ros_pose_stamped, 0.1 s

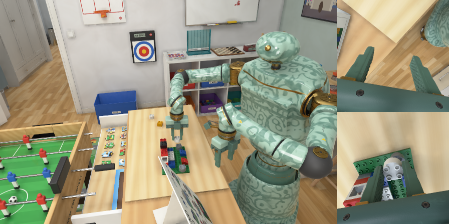R 524 -197 81, 1 -1 -100, -91 42 -1, 30. L 483 121 152, 0 0 -100, -99 -12 0, 60. Base. Camera 974 660 780, -37 -79 -49, -89 45 -4
right_pose: {position: {x: 0.5244, y: -0.1966, z: 0.0812}, orientation: {x: -0.538, y: 0.843, z: -0.005, w: 0.001}}
right_gripper: {position: 0.0302}
left_pose: {position: {x: 0.4827, y: 0.1211, z: 0.1517}, orientation: {x: -0.750, y: 0.662, z: 0.002, w: 0.002}}
left_gripper: {position: 0.0597}
base: {forward: 0.0000, left: 0.0000, turn_left: 0.000}

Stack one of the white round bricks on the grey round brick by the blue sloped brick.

right_pose: {position: {x: 0.5212, y: -0.1868, z: 0.0776}, orientation: {x: -0.549, y: 0.836, z: -0.002, w: 0.004}}
right_gripper: {position: 0.0004}
left_pose: {position: {x: 0.4827, y: 0.1209, z: 0.1517}, orientation: {x: -0.750, y: 0.662, z: 0.001, w: 0.002}}
base: {forward: -0.0001, left: 0.0001, turn_left: 0.000}
